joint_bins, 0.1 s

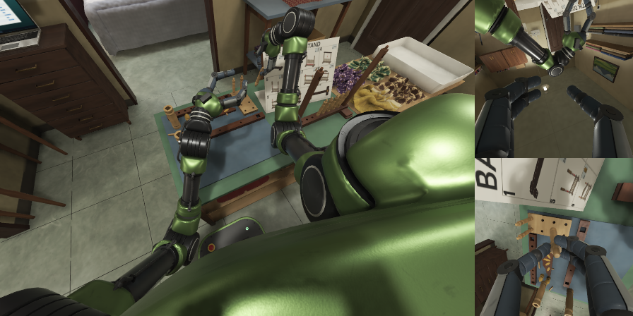R joints 27 45 100 31 -97 159, 665 -428 243, 23 5 -97, -95 -21 -24, 5, tips 0 -12 144, 12 9 146, -12 13 146. L joints -41 13 123 -14 -26 -83, 492 -222 362, 24 -94 23, 91 30 27, 39, tips 0 29 145, 12 -28 146, -12 -27 146. Torso joints 485. Base. Head -26 61. Camera 93 -30 673, 43 -21 -88, -43 -90 0

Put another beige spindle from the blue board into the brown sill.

137 123 139 125 135 131 0 128 128 128 128 128 128 128 128 128 128 128 128 128 128 128 80 128 128 128 128 128 128 128 128 128 128 128 128 128 128 128
